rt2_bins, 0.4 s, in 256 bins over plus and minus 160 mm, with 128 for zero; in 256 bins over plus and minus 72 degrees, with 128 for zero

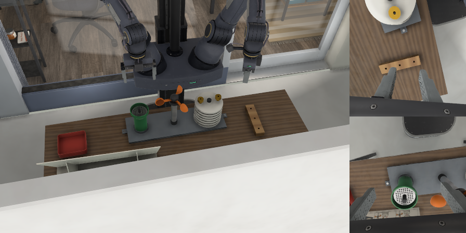R 352 -213 235, 0 0 -100, 0 100 0, 110. L 414 228 239, 0 0 -100, -94 35 0, 38. Base. Camera 1418 -252 1262, -63 11 -77, 16 99 1

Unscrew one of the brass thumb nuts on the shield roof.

0 102 84 87 128 128 128 0 128 86 100 128 128 41 166 128 128 128
